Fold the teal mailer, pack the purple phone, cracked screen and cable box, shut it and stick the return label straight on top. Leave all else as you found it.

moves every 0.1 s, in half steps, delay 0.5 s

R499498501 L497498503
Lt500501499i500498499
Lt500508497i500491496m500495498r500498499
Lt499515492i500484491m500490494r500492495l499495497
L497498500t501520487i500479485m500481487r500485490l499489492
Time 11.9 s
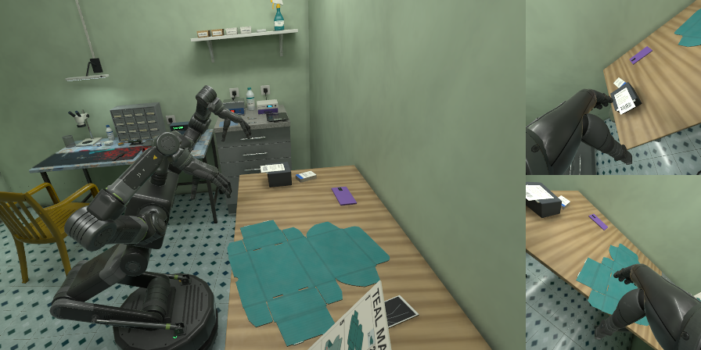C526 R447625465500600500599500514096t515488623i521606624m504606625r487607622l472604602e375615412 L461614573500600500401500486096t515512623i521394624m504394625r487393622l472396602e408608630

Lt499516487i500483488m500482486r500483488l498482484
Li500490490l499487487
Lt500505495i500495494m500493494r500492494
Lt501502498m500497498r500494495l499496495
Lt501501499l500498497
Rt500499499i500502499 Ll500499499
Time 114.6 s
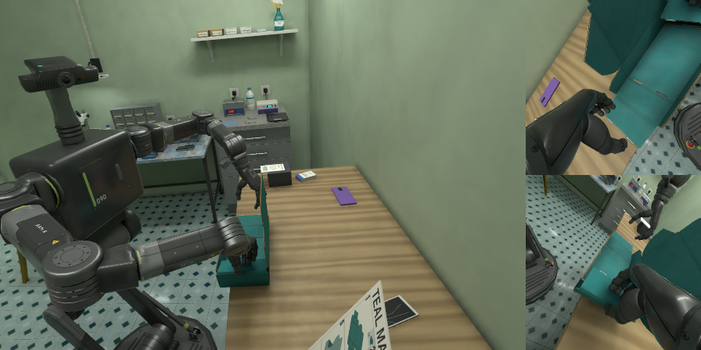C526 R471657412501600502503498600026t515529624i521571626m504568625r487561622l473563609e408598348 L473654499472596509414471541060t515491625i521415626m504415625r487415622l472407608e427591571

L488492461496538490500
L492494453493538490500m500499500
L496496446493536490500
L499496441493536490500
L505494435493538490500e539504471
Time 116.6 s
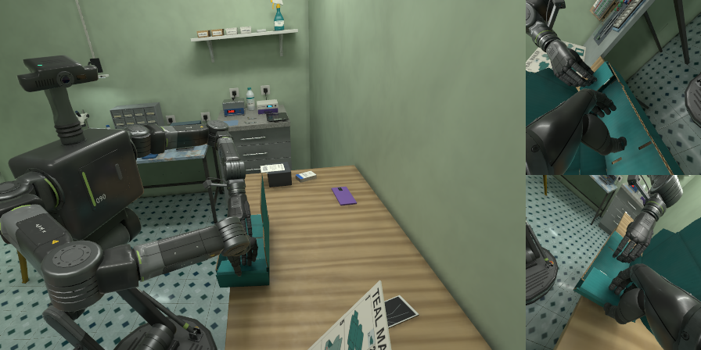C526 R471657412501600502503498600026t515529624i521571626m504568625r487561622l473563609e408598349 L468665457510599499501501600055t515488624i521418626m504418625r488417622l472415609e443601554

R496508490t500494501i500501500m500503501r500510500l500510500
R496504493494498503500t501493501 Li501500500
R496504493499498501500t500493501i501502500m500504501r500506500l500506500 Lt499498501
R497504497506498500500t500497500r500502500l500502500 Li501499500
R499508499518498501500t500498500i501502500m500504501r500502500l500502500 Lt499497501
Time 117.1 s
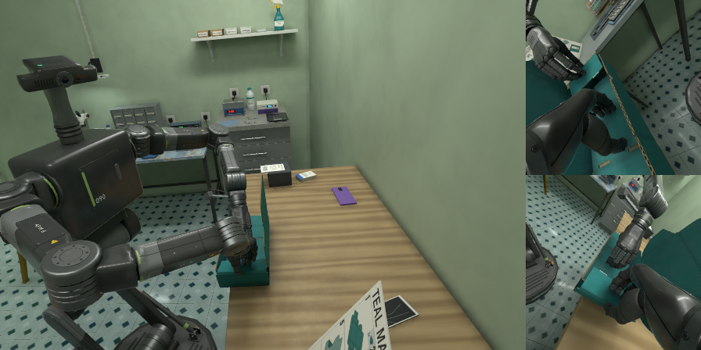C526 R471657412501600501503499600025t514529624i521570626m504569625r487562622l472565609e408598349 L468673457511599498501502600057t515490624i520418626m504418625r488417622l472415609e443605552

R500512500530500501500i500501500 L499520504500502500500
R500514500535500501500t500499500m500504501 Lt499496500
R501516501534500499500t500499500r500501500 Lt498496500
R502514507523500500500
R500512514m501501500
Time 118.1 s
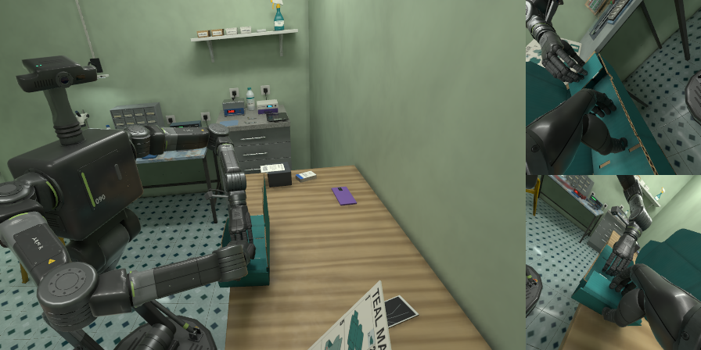C526 R470659413501596527501473596039t515520625i521574626m504576626r487574622l473576609e404609347 L468673456511599499501501600057t516490625i521418625m504418625r488417622l472415609e443605552

R501518499486500500500t501510498 Lt497495499
R500516497t500509499
R501510499497500500500t500509499i500497500m500499500r500498499 Lt496495500
L499520501i500500501
Rt500509499i500495500m500499500l500499500
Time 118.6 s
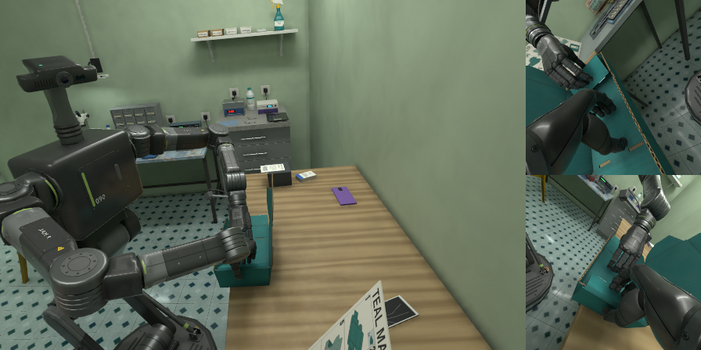C526 R470663417500600507502493600038t515521624i521572625m504574626r487572622l473574609e408604350 L468673457511599499501501600056t516489625i521417625m504418625r488417622l472415609e443605552

Rt500511498m500498500
R501512499501500501500t501512498i499494499l500498500 Lt497494500
R503522494504500501500t501514497i499493498m500497499
R504528490506500500500t501515496i499492498 Lt497493500i501499500
R503530489506500500500t501516496r501499500 Li502499500
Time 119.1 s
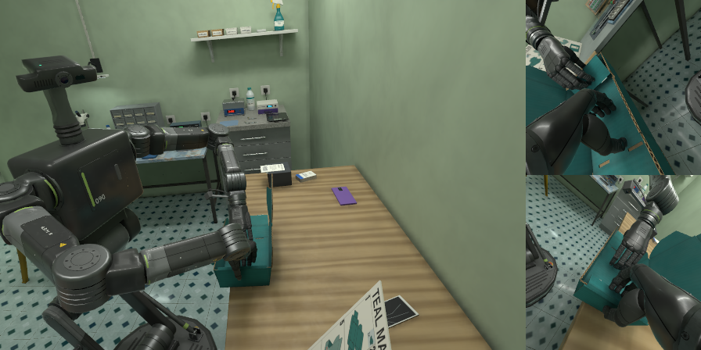C526 R470664417500600503502497600033t515524624i521570625m504573625r487569621l473571609e410602352 L468673457511599499501501600057t515490624i521418625m504418625r488417622l472415609e443605552

R503530489
R504530490496500501500t501516497i500491499m500497500
R504530490492500503500
R504532490489500503500
R503532489489500503500t501515496
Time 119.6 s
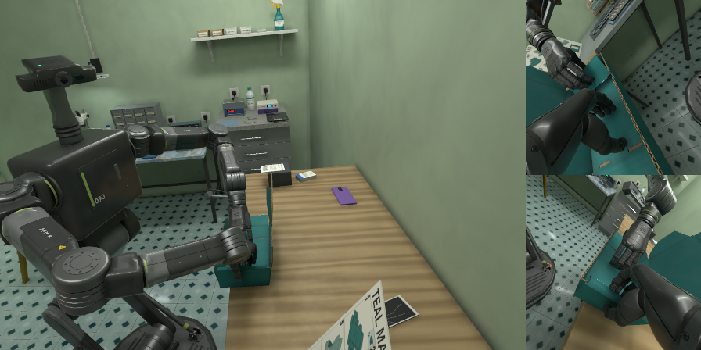C526 R470665416501600506502494600030t515526623i521569625m504571624r487568621l473569609e409604351 L468673457512599499501501600056t515489624i520417625m504418625r488417622l472415609e443605552

R503530489490500502500
R503530489490500502500 Li501501500
hold
hold
hold
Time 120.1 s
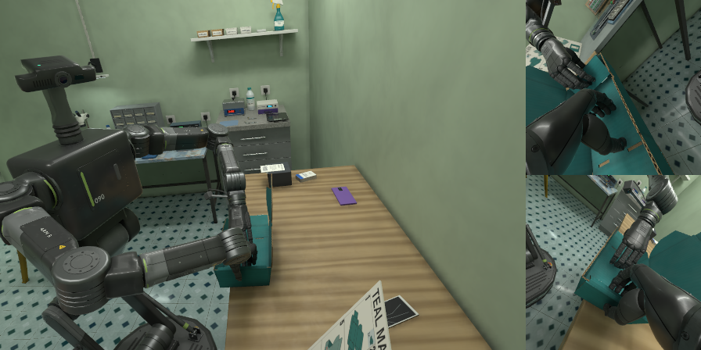C526 R471665416501600504501496600029t516528624i521570625m505572624r488569621l473569609e409604352 L467673457512599499501501600056t515489624i521417625m504418625r488417622l472415609e443605552

Lt498494499i501502501
hold
hold
hold
R501522490496502501500t500511497i499493499m500497500r500499500 Lt500497500
R500514494499502501500t500504499i500497500m500499500
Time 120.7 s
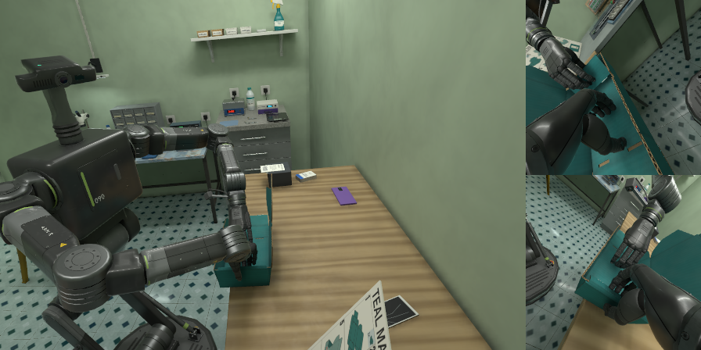C526 R471665416501600502501498600029t516528624i521570625m505572624r488569621l473569609e410603352 L468673457512599499501501600056t515489624i521417625m504418625r488417622l472415609e443605552

R499504499t500499500i500501500m500501500r500501500l500501500 Lt501498501i501501500
R499496501499500501500 L500516503
R499490504i500501500l500502500e501486499 L497500503t501498501
R499488507500500500500t501500500i500502500m500502500r500502500l500502500e503486500 L497476503
R499488507t500499500i500502500r500502500l500502500 L494440500t501499500i500501500
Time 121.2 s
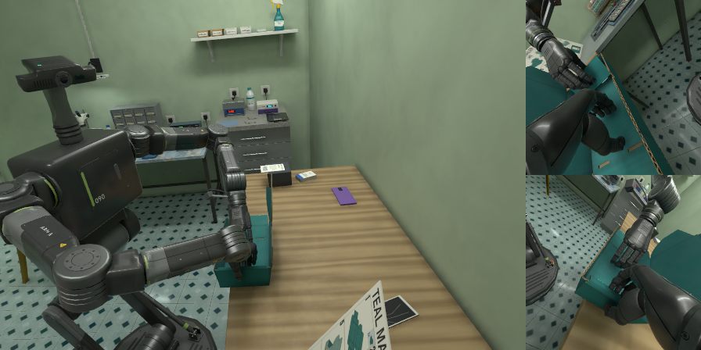C526 R471665416501600502501498600029t516527624i521570625m504572625r488569621l473569609e410603352 L468673457511599497501503600053t513487624i521418626m504418625r488417622l472415609e443605553

Rm500499500 L493408499t501502500i499500500
R494496500t500501499l500501500 L489396497t500503500i499499500
L491392497500498500500t500498500i499503500m500503500r500503500l500502500
L499394496500486503500t500496500i500509500m500508500r500508500l500508500e503456503
L507400493501472504500i500510500m500510500r500511500l500510500
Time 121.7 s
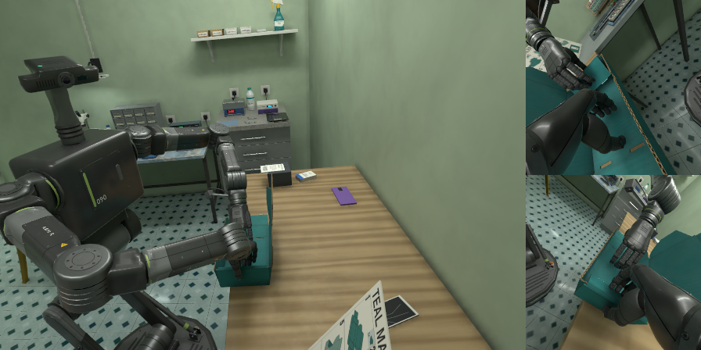C526 R471664417500600503501497600035t516524624i521573625m504574625r488571621l473571609e410602351 L468670457511599499502501600052t514485625i522419626m504418625r488417622l472415609e443604553

Rt500502500 L513402490501464504500t500496500i500506500m500505500r500505500l500504500
L514404488501462504500t500496500i500503500m500504500r500504500l500504500
Rt500503500m500498499 L515404490500462506500t500496500
L515406490500460506500t500499499m500501500
L515408490501460504500t500493499i500504499m500502500e515452479
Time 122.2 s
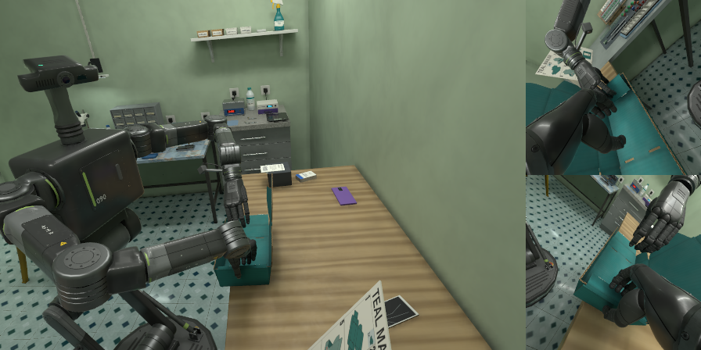C526 R470663417500600503501497600036t516523623i521574625m504574625r488572621l473572609e410601351 L467645457510599499495501600045t515484625i521424626m504423625r488422622l472421609e443595556

L517410488501462504500t500498500i500500499m499500500
L520418488501462504500i500499500m500499500
Ri500499500 L524428487501460504500m500499500
L527442484501460504500
L529454484500462503500
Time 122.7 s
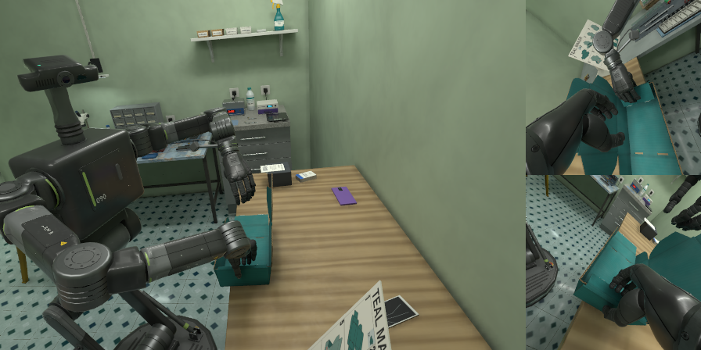C526 R471663417500600503501497600035t516524624i521574625m504573624r488572621l473572609e409601351 L471621454505600502462500593036t515480624i521429626m504429625r488428622l472426609e445585553

Rt500503499 L534466482500462503500
Rm500498500 L538476481501462504500
L541490478501462504500
L545500477501462504500e515482453
L546506478500462503500
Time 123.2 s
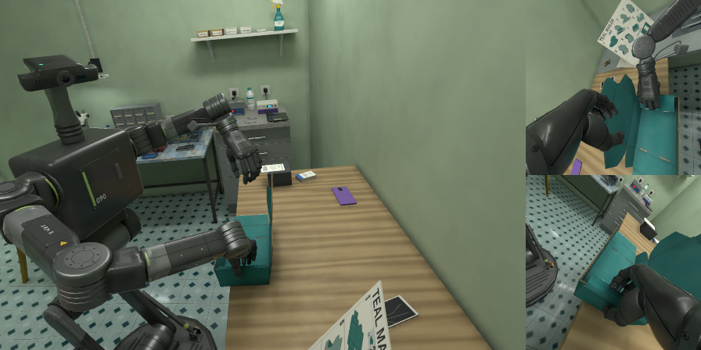C526 R471663417500600503501497600035t516524624i521574625m504573624r488572621l473572609e409601351 L477603451500600504433497574034t515477624i521429626m504428625r488428622l472426609e450574544

L546508478500460503500
L548510477500460503500
Rt501503500 L543510478501464504500
L528506485501476501500
Rm501499500
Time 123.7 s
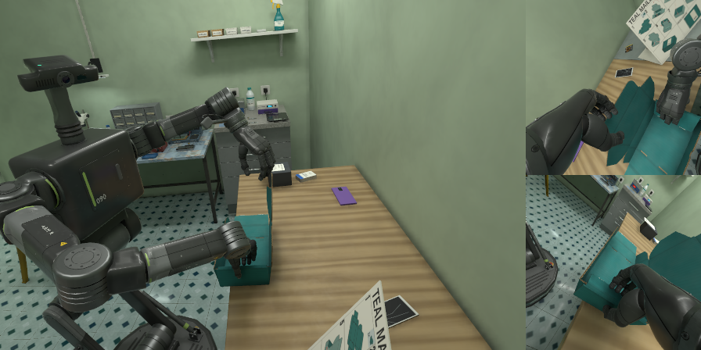C526 R471663417500600503501497600034t516524623i521573625m504573624r488572621l473572609e409601351 L488600446494600504413493548034t515477624i521429626m504428625r488428622l472426609e454569533

hold
Rt500502500
hold
hold
Rm499498500
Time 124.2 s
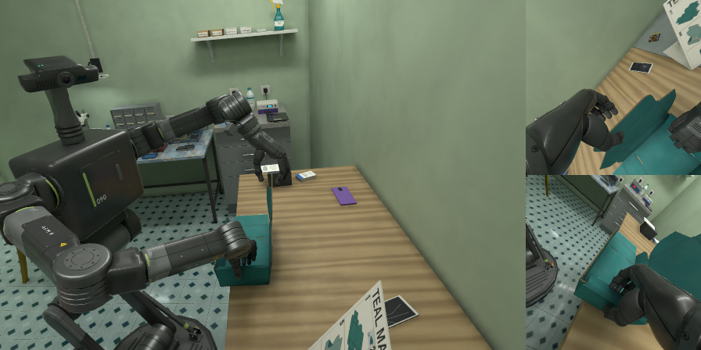C526 R471663417500600503501497600033t516525624i521573625m505573624r488572621l473572609e409601351 L498602441491600502403490522034t515477624i521429626m504428625r488428622l472426609e457567521

R497500497
hold
Rt499501500
hold
hold
L497526503502500507500
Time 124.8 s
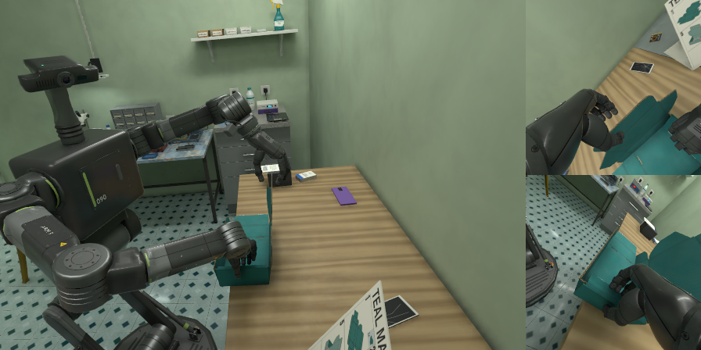C526 R470663417500600503501497600033t516525624i521573625m505573625r488572621l473572609e409601351 L498602442491600502403491522034t515477624i521429626m504428625r488428622l472426609e457567521

L496552504502500513500
Rt500500499 L496562504503500511500e504526504
Rm500499499 L496552501e503516503
L494530500e501512504
hold
hold
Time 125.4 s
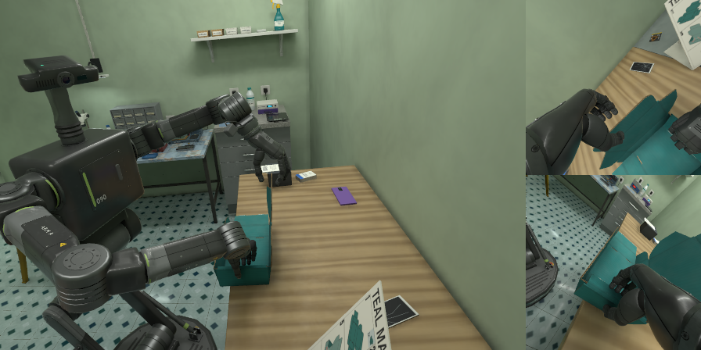C526 R470663417500600503501497600033t516525624i521573625m504573625r488572621l473572609e409601351 L498604442490599502403489522034t515477624i521429626m504428625r488428622l472426609e457568521

Lt500497500i500504500m500503500r500504500l500503500
Lt500495500i500506500m500505500r500506500l500505500
Rt501500500 Lt500495500i500506500m500505500r500506500
Lt500495500i500506500m500505500r500506500l501506500
Rt501500501m501499500 Lt500495500i500506500m500505500r500506500l501506500
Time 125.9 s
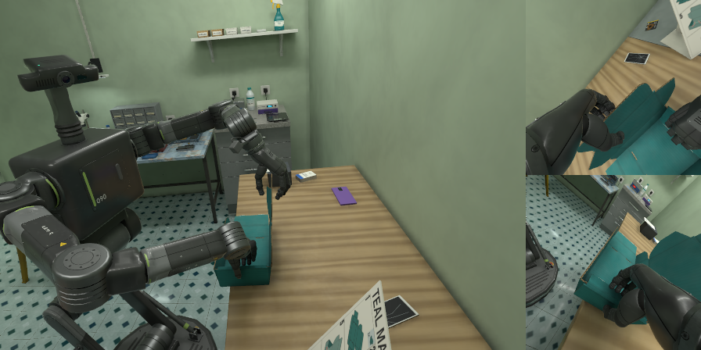C526 R470663417500600503501497600034t516525623i521573625m504573624r488572621l473572609e409601351 L497615442485599504404484522034t515477624i521429626m504428625r488428622l472426609e458573522

Lt500496500i500506500m500505500r500506500l500506500
Lt500496500i500506500m500505500r500506500l500505500
Lt500495500i500507500m500505500r500506499l500505500
Lt500495500i500507500m500505500r500506499l500506500
Rt500500499 Lt500495500i500507499m500505500r500506500l500506500
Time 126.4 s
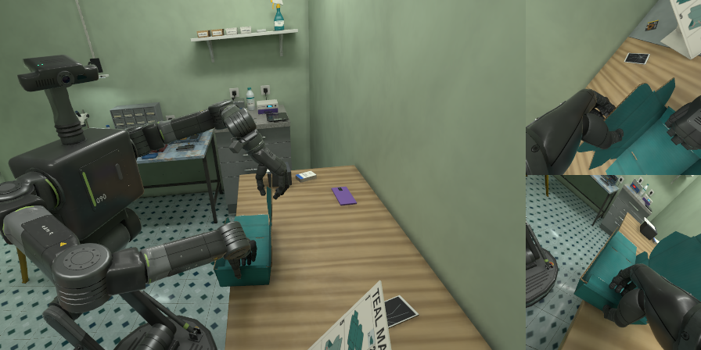C526 R470663417500600503501497600034t516524623i521573625m504573624r488572621l473572609e409601351 L497615442485599504404484522022t515472624i521435626m504434625r488435622l472432609e458573522

Rm499500500 Lt500495500m500505500l500506500
Lt500499500i500502499m500505500
Lt500497499i499503499m500500499r500503500l500504500
Lt501482493i499511496m500503498r500504500l500504500
Lt504468484i498519491m501506496
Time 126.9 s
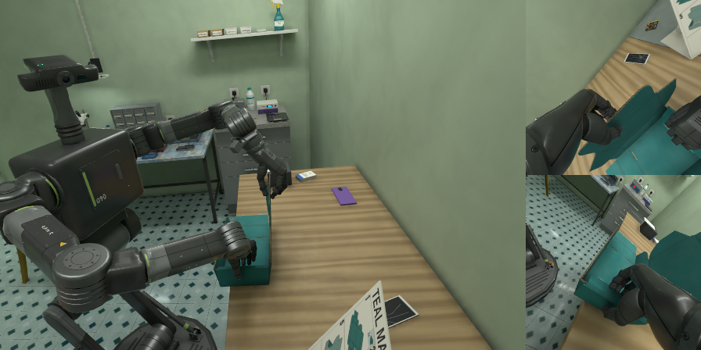C526 R470663417500600503501497600034t516524624i521573625m505573624r488572621l473572609e409601351 L497615442485599504404484522007t515465625i521445626m504442625r487445621l472441610e458573522

Rm500500501 Lt505460477i498525487m501510495
Li497527486
Lr501506497
hold
hold
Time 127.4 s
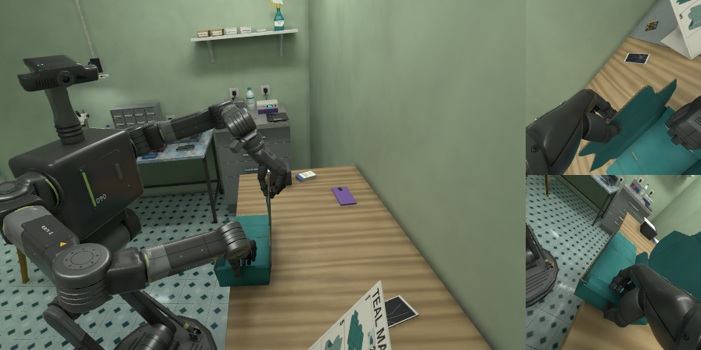C526 R470663417500600503501497600034t516524623i521573625m504573624r488572621l473572609e409601351 L497615442485599504404484522000t515462624i521447626m504447624r487450622l472449610e458573522

hold
Rm501499499
hold
hold
Rt499501501
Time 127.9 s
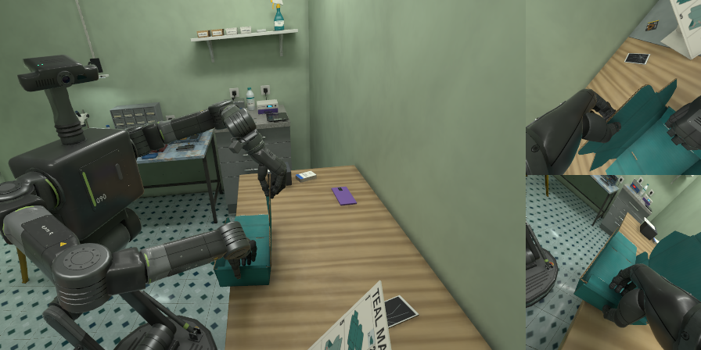C526 R470663417500600503501497600035t516524623i521573625m504573625r488572621l473572609e409601351 L497615442485599504404484522000t516459623i521446626m505449624r487452622l472450610e458573522

hold
L496498499
L487498499499500496500
Rt500502500m499499500 L476498499498500490500
Rt500502499 L469498501497500486500t504464479
L466498501497502486500
L469500501497502489500
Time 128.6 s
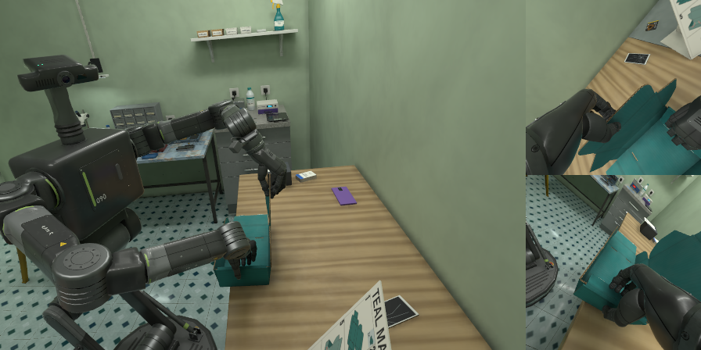C526 R470663417500600503501497600035t516524624i521573625m505573624r488572621l473572609e409601351 L497615442485599504404484522000t516459623i521446626m505449624r487453622l472450610e458573522

L472500500497500489500
L473500499498500490500
L473500499498500490500
L473502499497500489500
Rm501500500 L475502500498500490500
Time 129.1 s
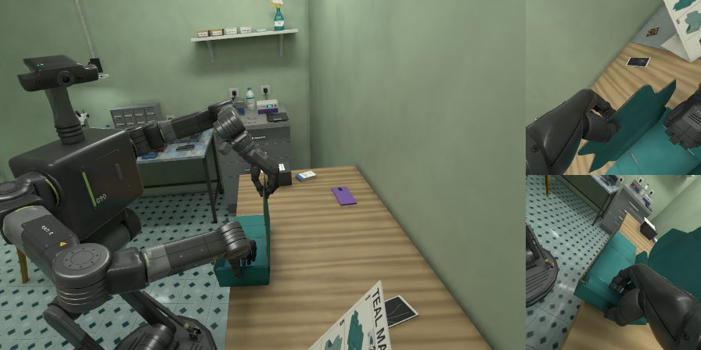C526 R470663417500600503501497600034t516524624i521573625m504573624r488572621l473572609e409601351 L493615442493600502403493522000t516459624i521446626m505449623r487453622l472450610e457573525

Rt500502500
L493500499499500499500
hold
Rt500503499m499500500
hold
